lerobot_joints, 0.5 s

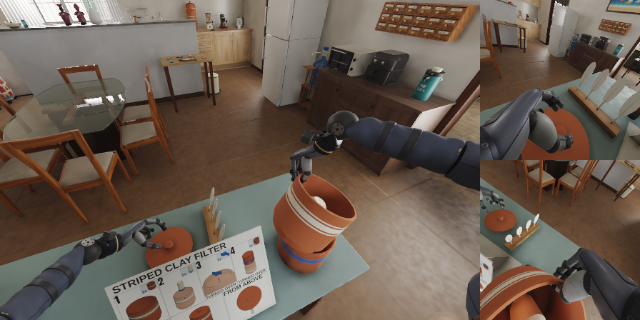R joints 85 65 -90 99 93 -66 20, 508 -295 332, -39 11 -91, 89 30 -34, 3, tips 22 38 122, 21 56 127, 3 56 125, -13 51 121, -27 48 109. L joints 30 40 -52 61 128 -38 -31, 549 197 99, -16 -75 -64, -98 21 0, 56, tips 15 -12 124, 24 -83 125, 6 -83 125, -10 -40 66, -21 -39 60. Torso joints 921. Base. Head -12 41. Camera 135 -20 800, 73 -16 -66, -21 -98 0
{"right_j1.pos": 84.7, "right_j2.pos": 65.4, "right_j3.pos": -89.7, "right_j4.pos": 99.1, "right_j5.pos": 93.5, "right_j6.pos": -66.2, "right_j7.pos": 19.9, "right_grip.pos": 3, "right_thumb_x.pos": 22.2, "right_thumb_y.pos": 38.0, "right_thumb_z.pos": 122.4, "right_index_x.pos": 21.4, "right_index_y.pos": 56.4, "right_index_z.pos": 127.2, "right_middle_x.pos": 2.8, "right_middle_y.pos": 55.6, "right_middle_z.pos": 125.1, "right_ring_x.pos": -12.6, "right_ring_y.pos": 50.5, "right_ring_z.pos": 120.8, "right_little_x.pos": -26.7, "right_little_y.pos": 47.9, "right_little_z.pos": 108.9, "left_j1.pos": 29.6, "left_j2.pos": 40.2, "left_j3.pos": -52.1, "left_j4.pos": 61.2, "left_j5.pos": 127.9, "left_j6.pos": -38.4, "left_j7.pos": -30.9, "left_grip.pos": 58, "left_thumb_x.pos": 15.1, "left_thumb_y.pos": -11.7, "left_thumb_z.pos": 124.2, "left_index_x.pos": 23.6, "left_index_y.pos": -82.5, "left_index_z.pos": 125.2, "left_middle_x.pos": 6.4, "left_middle_y.pos": -82.9, "left_middle_z.pos": 125.2, "left_ring_x.pos": -9.6, "left_ring_y.pos": -40.2, "left_ring_z.pos": 65.7, "left_little_x.pos": -21.1, "left_little_y.pos": -38.9, "left_little_z.pos": 59.6, "t1.pos": 921.1, "forward.pos": 0.0, "left.pos": 0.0, "turn_left.pos": 0.0, "pan.pos": -12.3, "tilt.pos": 41.2}

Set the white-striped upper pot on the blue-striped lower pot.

{"right_j1.pos": 87.3, "right_j2.pos": 62.0, "right_j3.pos": -91.8, "right_j4.pos": 100.6, "right_j5.pos": 84.7, "right_j6.pos": -72.6, "right_j7.pos": 25.9, "right_grip.pos": 0, "right_thumb_x.pos": 23.0, "right_thumb_y.pos": 72.3, "right_thumb_z.pos": 102.9, "right_index_x.pos": 18.3, "right_index_y.pos": 25.9, "right_index_z.pos": 112.1, "right_middle_x.pos": 4.7, "right_middle_y.pos": 44.2, "right_middle_z.pos": 119.4, "right_ring_x.pos": -12.2, "right_ring_y.pos": 48.3, "right_ring_z.pos": 120.1, "right_little_x.pos": -26.5, "right_little_y.pos": 48.1, "right_little_z.pos": 108.8, "left_j1.pos": 29.4, "left_j2.pos": 40.4, "left_j3.pos": -51.9, "left_j4.pos": 61.4, "left_j5.pos": 128.1, "left_j6.pos": -38.5, "left_j7.pos": -31.2, "left_grip.pos": 59, "left_thumb_x.pos": 15.3, "left_thumb_y.pos": -11.5, "left_thumb_z.pos": 124.3, "left_index_x.pos": 23.4, "left_index_y.pos": -82.7, "left_index_z.pos": 125.1, "left_middle_x.pos": 6.4, "left_middle_y.pos": -82.9, "left_middle_z.pos": 125.2, "left_ring_x.pos": -9.6, "left_ring_y.pos": -40.3, "left_ring_z.pos": 65.5, "left_little_x.pos": -21.1, "left_little_y.pos": -38.9, "left_little_z.pos": 59.1, "t1.pos": 921.6, "forward.pos": 0.0, "left.pos": 0.0, "turn_left.pos": 0.0, "pan.pos": -12.3, "tilt.pos": 41.2}
